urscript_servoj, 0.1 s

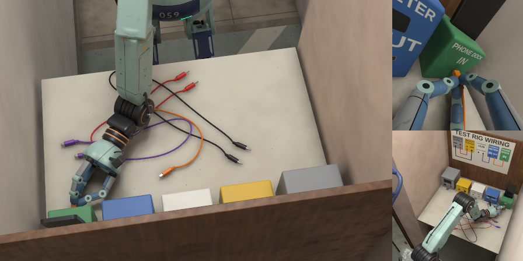R joints 17 52 103 -156 62 -106, 624 -301 41, 76 -62 -19, -59 -79 19, 2, tips 0 -6 145, 9 4 147, -10 4 146. Torso joints 266. Base. Camera 1126 -98 1328, -44 6 -90, 16 99 -1
servoj([0.2951, 0.8992, 1.7927, -2.7148, 1.0742, -1.8548])
rq_move(252)
set_thumb([0.000, -0.006, 0.145])
set_index([0.009, 0.004, 0.147])
set_middle([-0.010, 0.004, 0.146])
set_torso([0.266])
set_base([0.000, 0.000, 0.0000])

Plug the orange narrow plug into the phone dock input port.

servoj([0.3069, 0.9073, 1.7905, -2.7565, 1.0896, -1.8522])
rq_move(253)
set_thumb([0.000, 0.005, 0.139])
set_index([-0.009, -0.005, 0.135])
set_middle([0.009, -0.005, 0.134])
